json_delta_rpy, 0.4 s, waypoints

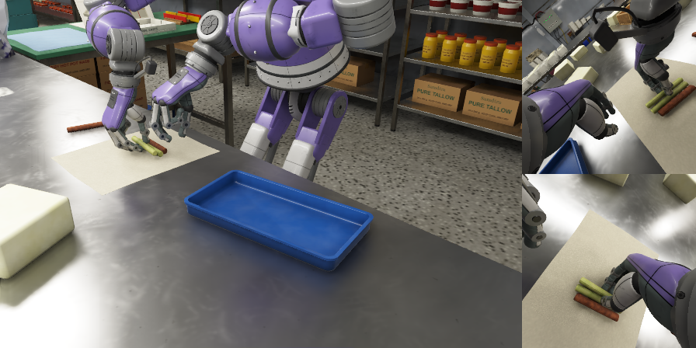R 438 1 23, -47 4 -88, 88 -8 -47, 9, tips 15 34 124, 24 58 125, 7 58 125, -10 43 56. L 435 141 88, 1 0 -100, -98 21 -1, 18, tips 15 -30 124, 24 -63 126, 6 -63 125, -10 -40 66. Base. Camera 944 931 466, -62 -64 -46, -72 69 0

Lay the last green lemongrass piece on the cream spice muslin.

{"right": {"position": {"x": 0.2, "y": -0.2, "z": 0.4}, "rotation": {"roll": 0.0, "pitch": -0.1, "yaw": 0.1}, "thumb": {"thumb_x": 0.0, "thumb_y": -1.1, "thumb_z": 0.0}, "index": {"index_x": 0.0, "index_y": 1.0, "index_z": 0.0}, "middle": {"middle_x": -0.2, "middle_y": 1.0, "middle_z": -0.1}, "ring": {"ring_x": 0.0, "ring_y": -0.4, "ring_z": 0.3}}, "left": {"position": {"x": -0.1, "y": 0.0, "z": -0.1}, "thumb": {"thumb_x": -0.1, "thumb_y": -0.1, "thumb_z": 0.0}, "index": {"index_x": -0.1, "index_y": 0.4, "index_z": 0.0}, "middle": {"middle_x": 0.0, "middle_y": 0.2, "middle_z": 0.0}, "ring": {"ring_x": 0.0, "ring_y": -0.6, "ring_z": -0.5}}}
